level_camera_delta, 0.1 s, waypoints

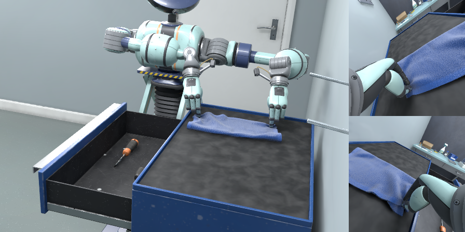R 122 599 1505, 20 98 -4, -14 -1 -99, 0, tips 16 39 123, 17 53 124, 6 44 68, -10 40 59. L 381 600 1446, 1 100 -1, 12 1 99, 0, tips 15 -39 123, 17 -55 124, 6 -44 68, -10 -40 60. Camera 779, 2 38 93, 100 -6 0

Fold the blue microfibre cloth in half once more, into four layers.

R501490499t500511496i501490496m500500497r500501497 L500489498500500499500t500491497i501509497m500500495r500499497
